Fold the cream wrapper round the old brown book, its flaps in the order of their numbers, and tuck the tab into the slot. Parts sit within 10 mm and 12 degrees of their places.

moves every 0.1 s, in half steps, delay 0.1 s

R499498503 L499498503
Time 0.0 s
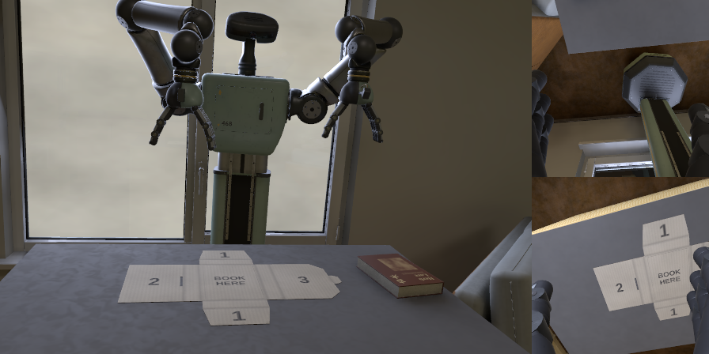C511 R450534521501600500600499500126t500425645i523574647m500574647r477574647e401450578 L563525552500600501400500501126t500576645i523426647m500426647r477426647e597444620

B504499500
B513496500
B526492499
B537489498
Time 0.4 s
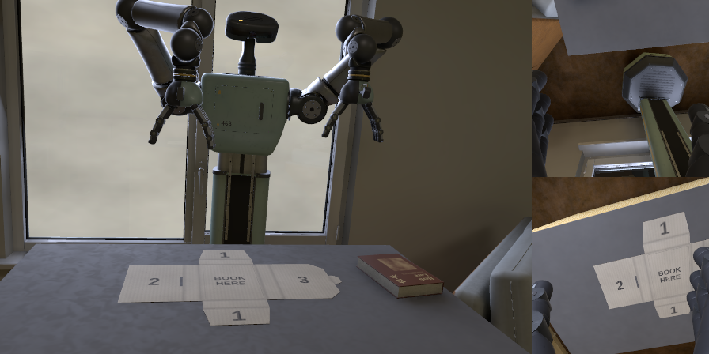C511 R449533518500600500600500500126t500425645i523574647m500574647r477574647e400450576 L563524550500600500400500501126t500576645i523426647m500426647r477426647e596444617

B544487498
B546487499
B543487499
B537489499
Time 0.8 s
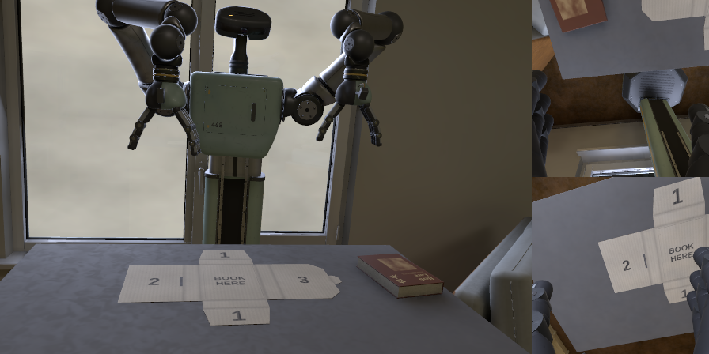C511 R442535497501600501600499499126t500425645i523574647m500574647r477574647e395450558 L556525528500600501400500501126t500576645i523426647m500426647r477426647e591444598

B526492499
B514496499
hold
R501496508
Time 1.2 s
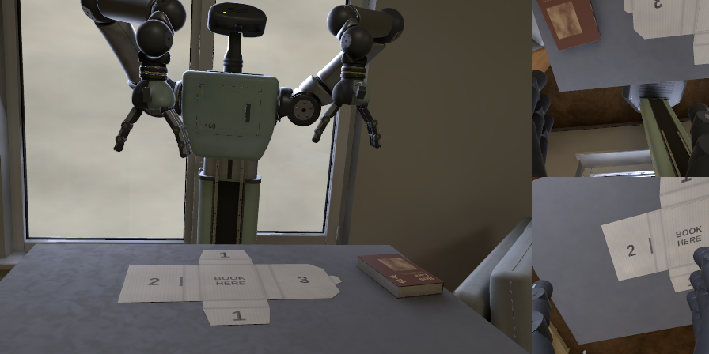C511 R439534487501600500600499499126t500425645i523574647m500574647r477574647e390449546 L552525518500600501400500501126t500576645i523426647m500426647r477426647e587444587

hold
hold
hold
hold
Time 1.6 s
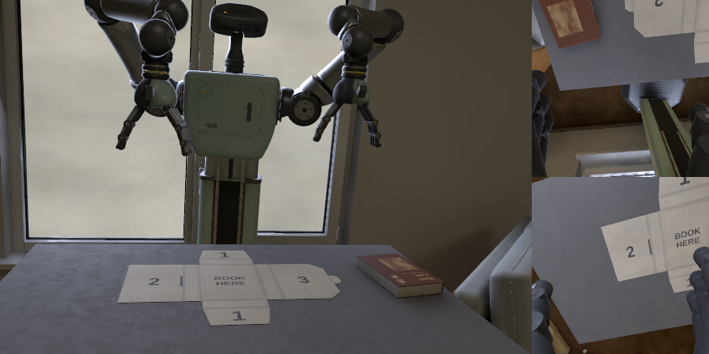C511 R439534489500600500600500499126t500425645i523574647m500574647r477574647e390450546 L553525520500600501400500501126t500576645i523426647m500426647r477426647e587444586

hold
hold
hold
hold
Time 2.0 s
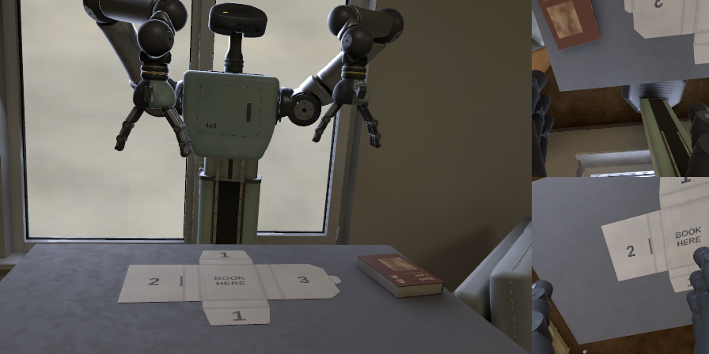C511 R439534488500600500600500499126t500425645i523574647m500574647r477574647e390450546 L553525519500600501400500501126t500576645i523426647m500426647r477426647e587444586

Ri500502499r500502499
Ri500510496r500510496
Ri500517491r500517491
Ri500515492r500515492
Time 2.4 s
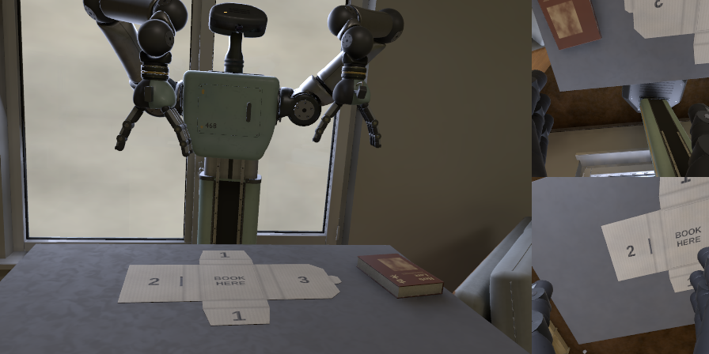C511 R439534488500600500600500499126t500425645i523580645m500574647r477580645e390450546 L553525519500600501400500501126t500576645i523426647m500426647r477426647e587444586

Ri500520486r500520486
hold
hold
hold
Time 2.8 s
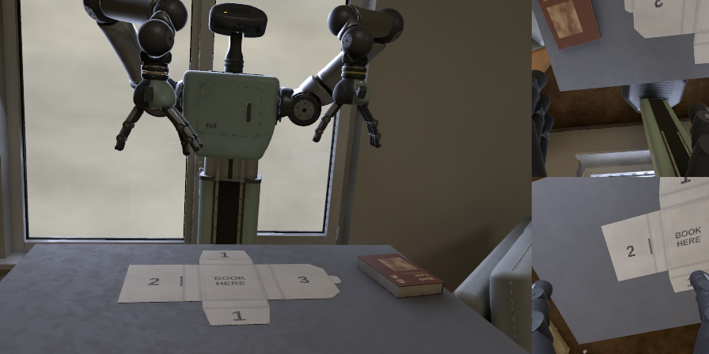C511 R439534488500600500600500499126t500424645i523600631m500574647r477600631e390450546 L553525519500600501400500501126t500576645i523426647m500426647r477426647e587444586

hold
Lt500502499i500498499m500498499r500498499
Lt500509495i500491496m500491496r500491496
Lt500518488i500481489m500481489r500481489
Lt500523483i500476485m500476485r500476485
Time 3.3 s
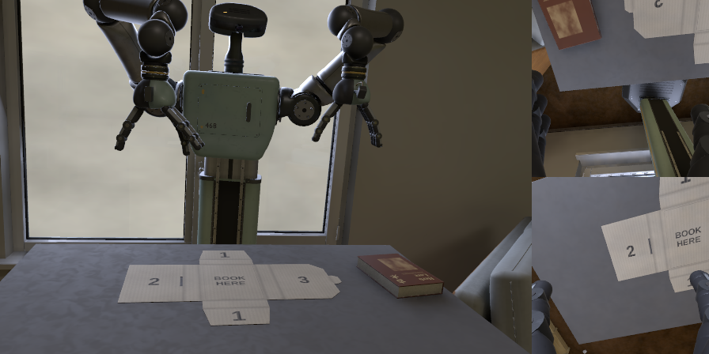C511 R439534488500600500600500499126t500424645i523602629m500574647r477602629e390450546 L553525519500600501400500501126t500580643i523421644m500421644r477421644e587444586

Lt500520483i500481486m500481486r500481486
Lt500513489i500488491m500488491r500488491
hold
Lt500503497m500498498r500498498
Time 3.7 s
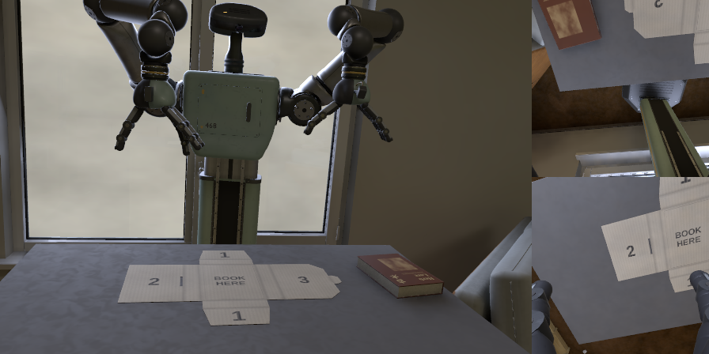C511 R439534488500600500600500499126t500424645i523602629m500574647r477602629e390450546 L553525519500600501400500501126t500600627i523399630m500399630r477399630e587444586

hold
L501498502t500501499
L506496500498496501500
L516494498494490502500
L531494497491484504500
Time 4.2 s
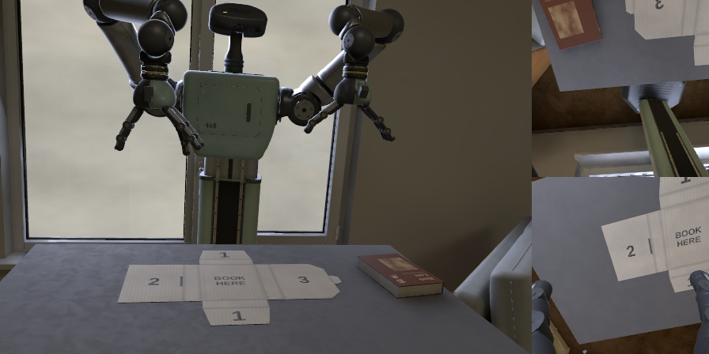C511 R439534488500600500600500499126t500424645i523602629m500574647r477602629e390450546 L554525519500600500400500499126t500602625i523397629m500399629r477399629e588444586

L547494495488476507500
L558494495484470508500e538530539
L567498496483466511500e540536545
L571504495483462513500e547550546
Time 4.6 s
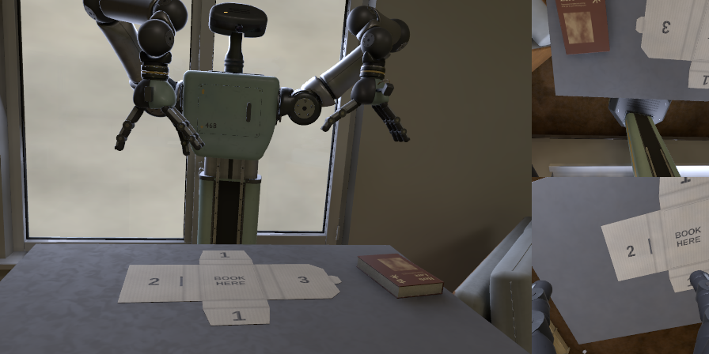C511 R439534488501600500600499499126t500424645i523602629m500574647r477602629e390450546 L565524517495599489402493480126t500602625i523397629m500399629r477399629e595450593

L571512495482460515500e552564540
L568522493483458517500e553574538
L561534492486458518500e548582531
L551544489489460521500e545590522
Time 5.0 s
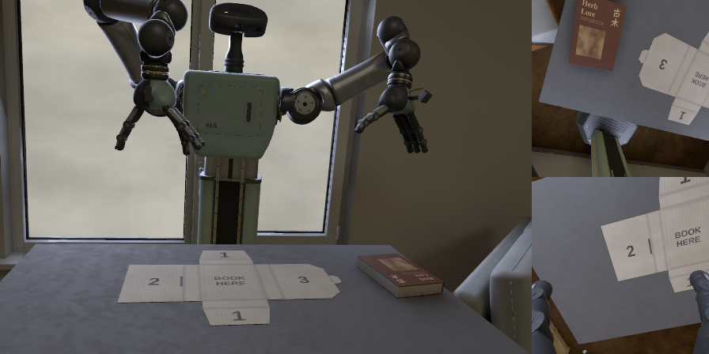C511 R439534488500600500600500499126t500424645i523602629m500574647r477602629e390450546 L580528514487596474415476454126t500602625i523397629m500399629r477399629e607464604

L537550484490462523500e541600508
L519556478491466522500e535600495
L503560469495470521500e527596481
L487558464496476519500e518590470
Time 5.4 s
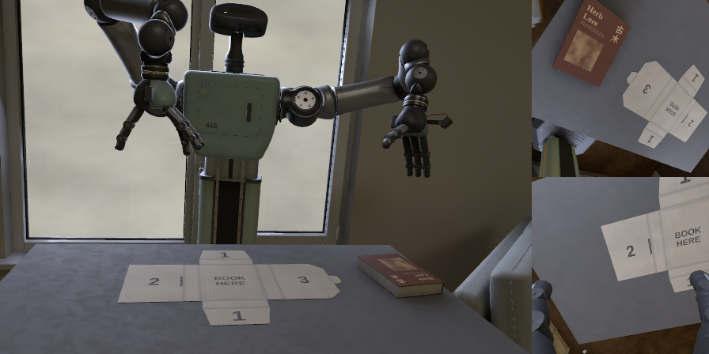C511 R439534488500600500600500499126t500424645i523602629m500574647r477602629e390450546 L587539509479591464436459435126t500602625i523397629m500399629r477399629e616486606

L472554461497480516500e513586461
L463546458499484513500
L455542459499488513500e500572449
L454534462500492511500e497554452
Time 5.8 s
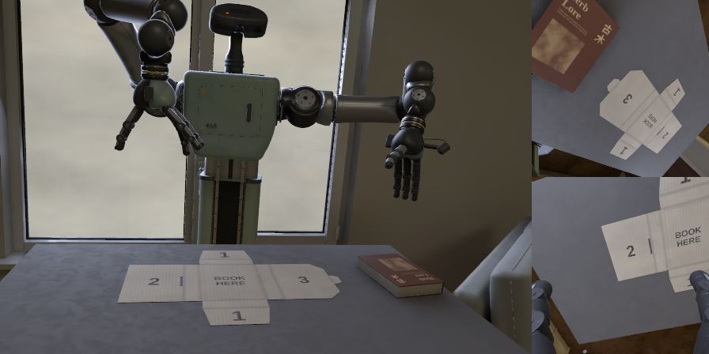C511 R439534488500600500600500499126t500424645i523602629m500574647r477602629e390450546 L580551499473587459451451428126t500602625i523397629m500399629r477399629e619505598

L452524465498494507500e494542451
L454514468498496505500e492532452
L464510477e491526460
L473506485501498502500e492516469
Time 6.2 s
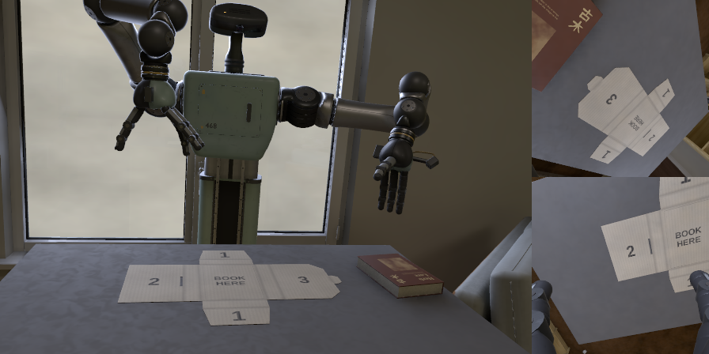C511 R439534488500600500600500499126t500424645i523602629m500574647r477602629e390450546 L571556491470585458457448426126t500602625i523397629m500399629r477399629e617514588

L482504492e494512479
hold
L496498501
hold
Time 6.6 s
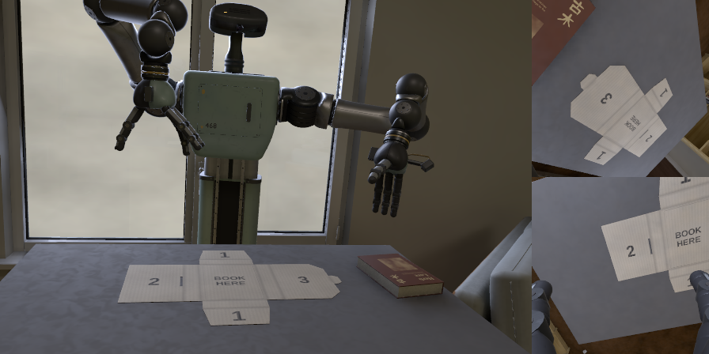C511 R439534488500600500600500499126t500424645i523602629m500574647r477602629e390450546 L568557489469585458458448426126t500602625i523397629m500399629r477399629e616516584

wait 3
L497496503
hold
L497496503
L497496503
hold
hold
R497508499500490500500 L501502504503484501500t500497503i500504502m500503502r500503502
R498516494500480500500 L507504506506470500500t500494506i500508505m500507505r500507505e500496500
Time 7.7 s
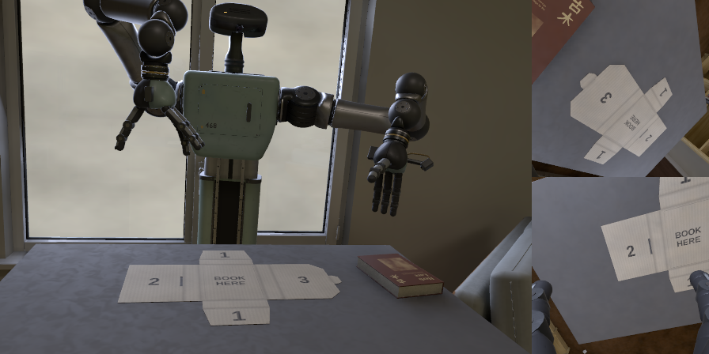C511 R439534488500600500600500499126t500424645i523602629m500574647r477602629e390450546 L568557489469585458458448426126t500602625i523397629m500399629r477399629e616516584

R497520493500476500500 L508506505508464499500t500490508i500510506m500510506r500510506e499490492
R497520493500474500500 L508506503508462499500t500489510i500511507m500512508r500512508e498494488
R497522493500474500500 L508508505509462501500t500488509i500511507m500511507r500511507e497490482
R497520493500474500500 L507508506511462500500t500488509i500510507e497484480
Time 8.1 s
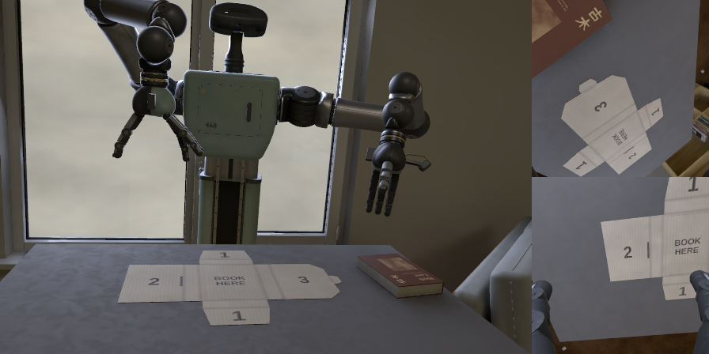C511 R439539486500600501599500516126t500424645i523602629m500574647r477602629e391451545 L570558490481588456479452415126t500595632i523408635m500408636r477408636e616514583

R498520494499474498500e508506493 L507506506510462498500t500493505i500506504m500506504r500506504e496474478
R497520493499472498500e505508492 L506506504508464499500t500497501i500502501m500502501r500502501e494466479
R495522493500472500500e505514485 L508506503508464499500t500493504i500504502m500505503r500505503e495464481
R497522493498472501500e502520482 L508506505509464501500t500498501i500501501m500501501r500501501e492460478
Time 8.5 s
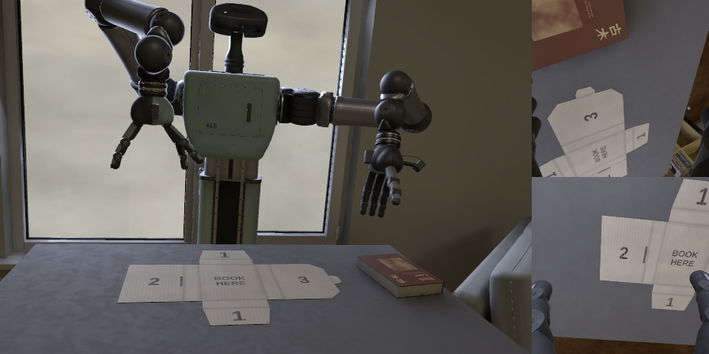C511 R439543484501600501593499536126t500424645i523602629m500574647r477602629e392452543 L572560490493591459505459409126t500585639i523417641m500416641r477416641e615509580

R499524492498470501500e502522482 L510508505511462500500t500498501i500501501m500501501r500501501e488456473
R498530490500464500500 L510510505513454499500t500490505i500507503m500506503r500506503e481448462
R496534489500460500500e507524478 L512512504513448499500t500501500i500501501m500501501r500501501e477442457
R496540484500456500500e503532475 L517514504513440501500t500502499e473442457
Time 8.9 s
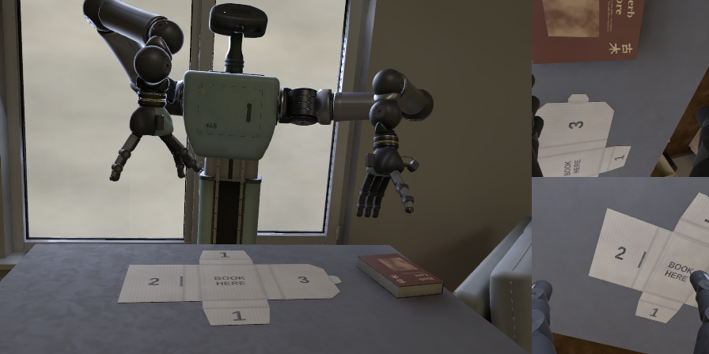C511 R439549482500600500582500558126t500424645i523602629m500574647r477602629e393456540 L575563491504594466533466412126t500581642i523419643m500419643r477419643e613499574

R497548482500448500500e503542469 L520518507515428507500m500498499r500498499e469444458
R497556480500440500500e508542469 L524524506513420512500e471456462
R497562480500436500500e508546469 L526526505510416515500e479470472
R499562481500436500500e506550470 L526528507509416518500e486488480
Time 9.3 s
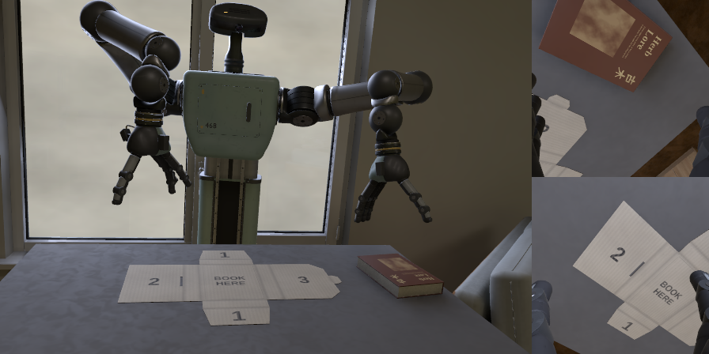C511 R438560477500600500553500585126t500424645i523602629m500574647r477602629e393464534 L580567492514597481575477438126t500582641i523419643m500419643r477419643e607488567

R497562482499436498500e506550472 L527528509507416519500e492504484
R497560480499440498500e510546477 L524530508507418519500e497514486
R495552482498448501500e511544479 L522528509506424517500e500518489
R498540488498458501500e509534484 L520522507505438513500
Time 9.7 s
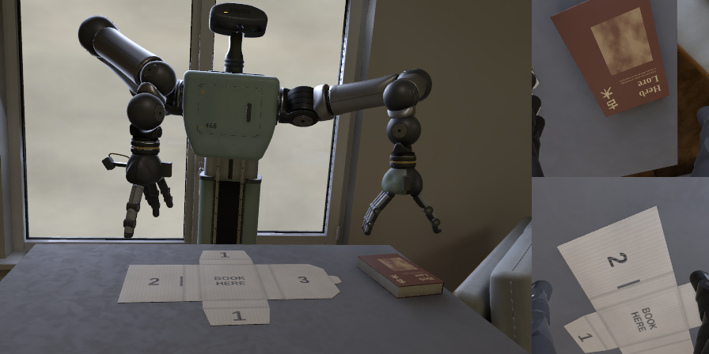C511 R438574473500600501508499600126t500424645i523602629m500574647r477602629e395474528 L586574493507600495600493495126t500582641i523419643m500419643r477419643e606488564

R498526494500470500500e508526488 L513514506504458509500
R497514497500484500500e505520492 L506506504502476506500
R498506501 L501500504501490502500
hold
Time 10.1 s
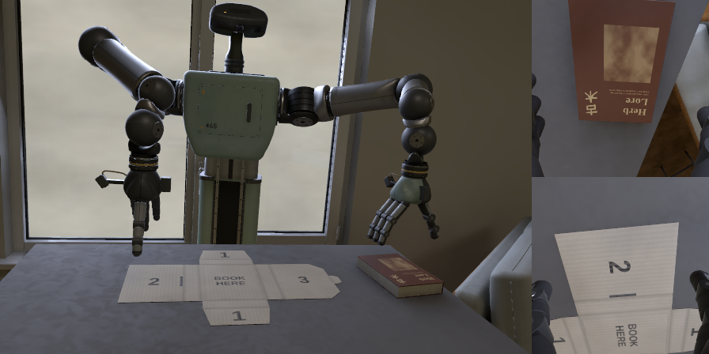C511 R438581470500600500484500599126t500424645i523602629m500574647r477602629e395480526 L589578494500600500595500530126t500582641i523419643m500419643r477419643e606490564

hold
hold
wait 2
R497496503
R495496504
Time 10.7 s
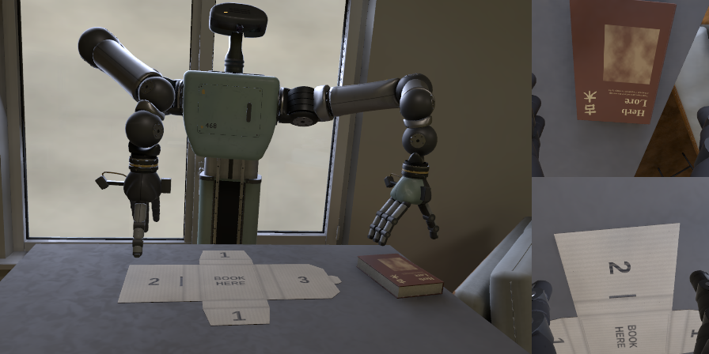C511 R438581470500600500484500599126t500424645i523602629m500574647r477602629e395480526 L589578494500600500595500531126t500582641i523419643m500419643r477419643e606490564

hold
hold
hold
R499522503 L495524504
R498548501 L495550508
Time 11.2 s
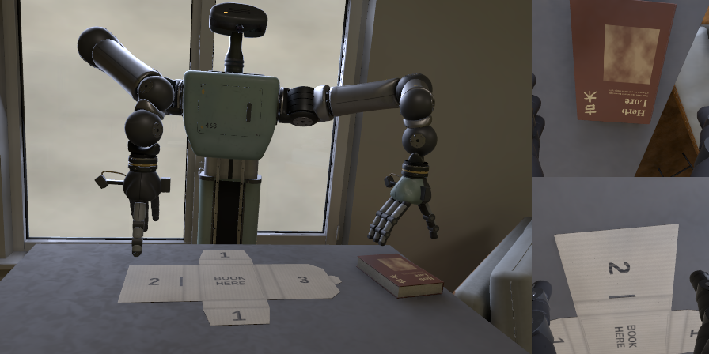C511 R438581470500600500484500599126t500424645i523602629m500574647r477602629e395480526 L589578494500600500595500530126t500582641i523419643m500419643r477419643e606490564

R498570501500498500500 L495562508
R500576500e504560483 L494562507
R499566503e501556487 L496558506
R497550503e503544490 L498552505
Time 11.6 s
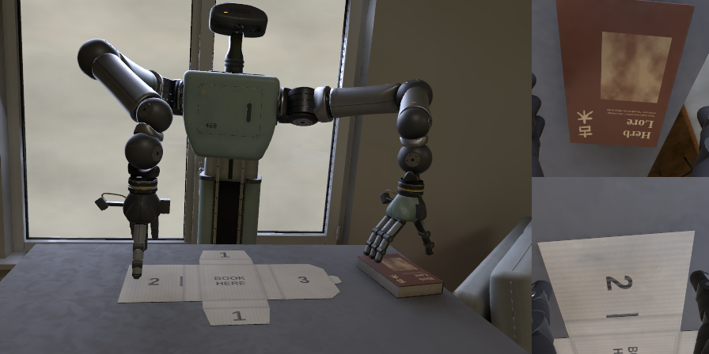C511 R438595470499600500483500599126t500424645i523602629m500574647r477602629e396489523 L588591495500600500595500531126t500582641i523419643m500419643r477419643e607495562

R498534501e506528493 L497544503
R499522503 L499538503
R499510503 L499520503
L499504503
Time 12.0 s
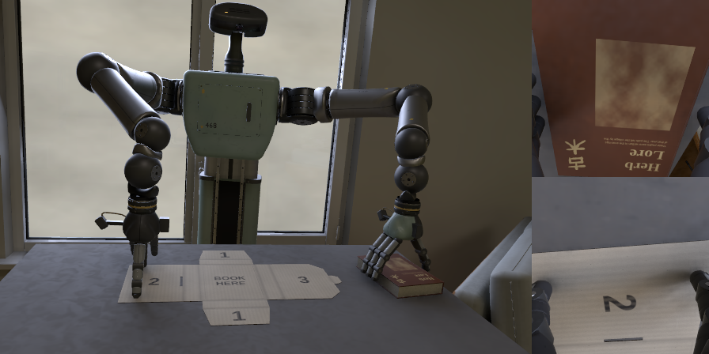C511 R438604470499600500483500599126t500424645i523602629m500574647r477602629e396495521 L588602496500600500595500531126t500582641i523419643m500419643r477419643e606499560

hold
hold
Lt500498501i500504502m500503501r500503501
R499502503 Lt500495503i500508503m500506503r500506503
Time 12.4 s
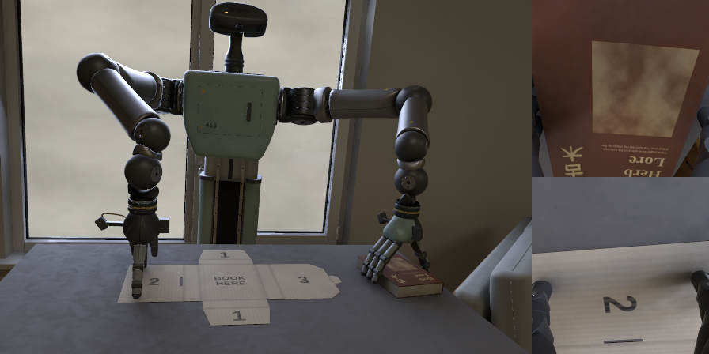C511 R438604470499600500484500599126t500424645i523602629m500574646r477602629e396496521 L588603496500600500595500531126t500582641i523419643m500419643r477419643e606499560

Lt500491504i500510503m500509503r500509503
Lt500489503i500511502m500510503r500510503
Lt500491502i500503501m500509502r500509502
Lt500495501m500507501r500502501
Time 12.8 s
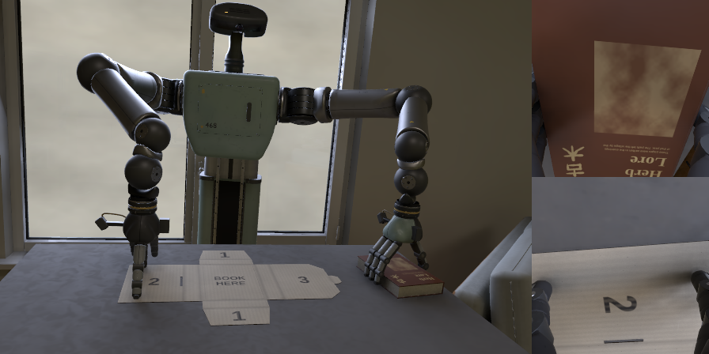C511 R438604470499600500484500599126t500424645i523602629m500574646r477602629e396496521 L588603496500600500595500530126t500573644i523430646m500429646r477429646e606499560

Rt500501500 Lt500502500i500504501m500503501r500503501
Rm500499501 Lt500496503i500511503m500507503r500509503
Lt500483506i500516504m500512504r500515504
Lt500476506i500514503m500514503r500514503
Lt500471508i500516502m500517502r500517502
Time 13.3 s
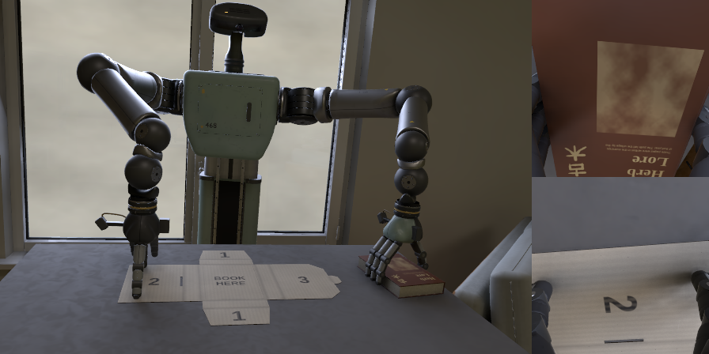C511 R438604470499600500484500599126t500425645i523602629m500575647r477602629e396496521 L588602496500600500595500531124t500574645i523433647m500433647r477433647e606499561

Rm500498500 Lt500472507
Lt500474507i500516502
hold
hold
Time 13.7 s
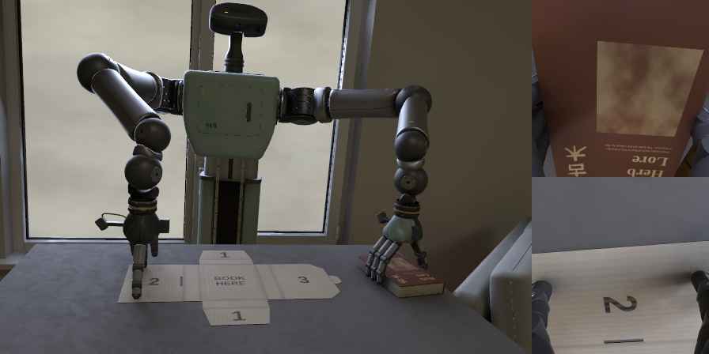C511 R438604470499600500484500599126t500424644i523602629m500574646r477602629e396496521 L588603496500600500595500531122t500573645i523433646m500433646r477433646e606499560

L498478501498512501500
L494458502498526501500
R497502503m500498501 L477446502498540501500
R496502506t500500501 L457448506500552500500
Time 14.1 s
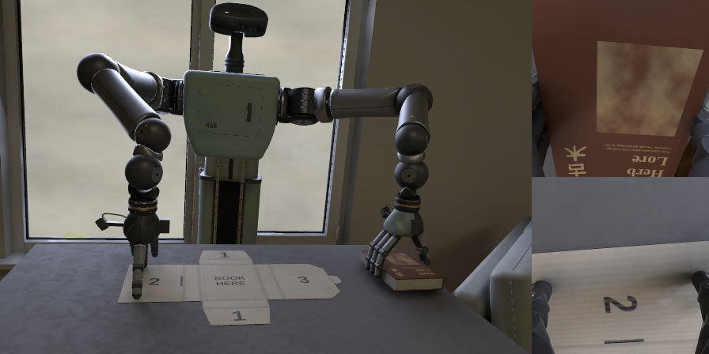C511 R438604470499600500484500599126t500424644i523602629m500575646r477602629e396496521 L587598496500600499598500517123t500573645i523433646m500433646r477433646e607498562

R495502521 L436464507500562500500
R491502540t500501501m500498501 L422484508500566500500
R489502556 L414494509501566497500
R486504565t500503501 L409494509500568500500
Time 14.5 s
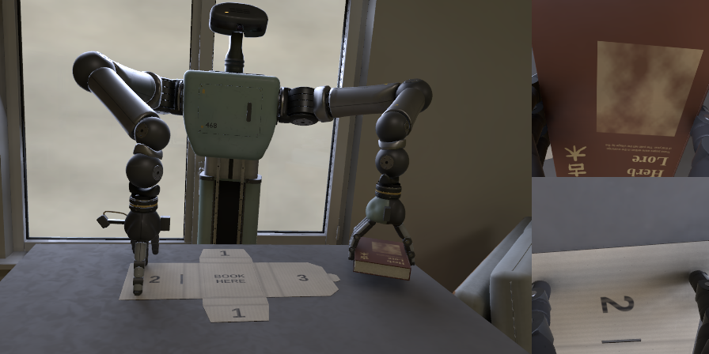C511 R437604475499600500484500599126t500423645i523602629m500573647r477602629e393495522 L574592497500600500596500471122t500573645i523433646m500433646r477433646e605494560

R483504568 L410492511500568500500e471482464
R483504568m500500501 L416492510500566500500e466478461
R486504570t500503501m500501500 L414492509500568500500
R487504567 L412494510500568500500
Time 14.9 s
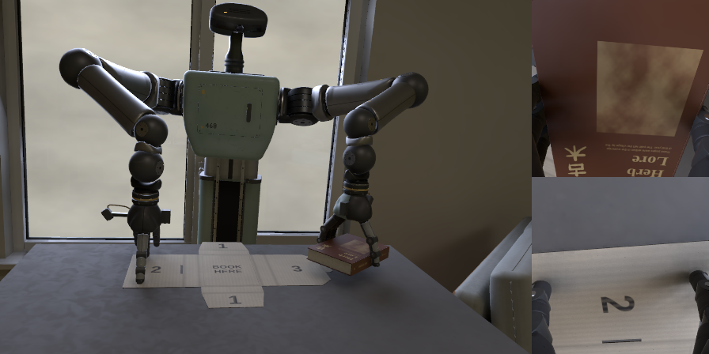C511 R435604489500600500484500599126t500424645i523602629m500573647r477602629e384493525 L555592499500600500568500427122t500573645i523433646m500433646r477433646e599491553

R487506556e478494510 L412494512500568500500
R490502542e486492508 L414494511500566500500
R493480526e486490508 L414496509500566500500
R493458515500496500500t500503502e487478511 L414496509500566500500
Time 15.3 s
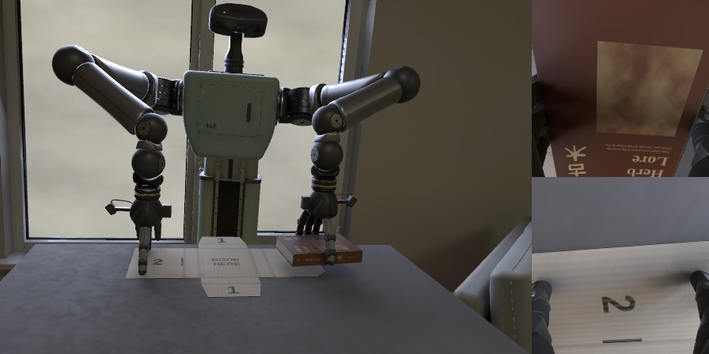C511 R433603499500600500484500599126t500424645i523602629m500574647r477602629e378492528 L536592502500600500523500403122t500573645i523433646m500433646r477433646e590488543

R492450518500472500500t500501501e489464515 L412496510498568501500
R488456530500444500500t500499500 L413496514498568501500
R483466539500428500500t500499499 L415496513500566500500
R480476544500418500500t500499499 L416498510500566500500e428488463
